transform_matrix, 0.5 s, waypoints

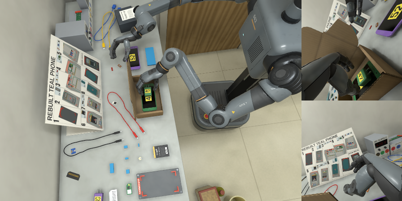R 749 -38 982, 29 79 -54, 94 -35 0, 48, tips 17 15 123, 26 79 125, 6 79 125, -16 80 121. L 611 121 918, 10 44 -89, -99 -6 -14, 52, tips 17 -12 124, 27 -81 125, 6 -81 125, -16 -81 121. Base. Camera 584 503 1792, 2 -34 -94, -100 6 -4
right matrix: 0.192 0.936 0.295 0.749 0.501 -0.351 0.791 -0.038 0.844 -0.004 -0.537 0.982; gripper: 0.048; thumb: 0.017 0.015 0.123; index: 0.026 0.079 0.125; middle: 0.006 0.079 0.125; ring: -0.016 0.080 0.121
left matrix: 0.117 -0.988 0.100 0.611 -0.898 -0.062 0.436 0.121 -0.425 -0.141 -0.894 0.918; gripper: 0.052; thumb: 0.017 -0.012 0.124; index: 0.027 -0.081 0.125; middle: 0.006 -0.081 0.125; ring: -0.016 -0.081 0.121
base: 0.000 0.000 0.000

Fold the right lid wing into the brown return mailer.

right matrix: 0.192 0.936 0.295 0.749 0.501 -0.352 0.791 -0.038 0.844 -0.004 -0.537 0.981; thumb: 0.017 0.014 0.124; index: 0.027 0.079 0.125; middle: 0.006 0.080 0.125; ring: -0.016 0.079 0.121
left matrix: 0.102 -0.988 0.120 0.592 -0.966 -0.069 0.251 0.129 -0.240 -0.141 -0.961 0.958; gripper: 0.041; thumb: 0.017 -0.022 0.123; index: 0.026 -0.074 0.124; middle: 0.006 -0.077 0.124; ring: -0.015 -0.074 0.121
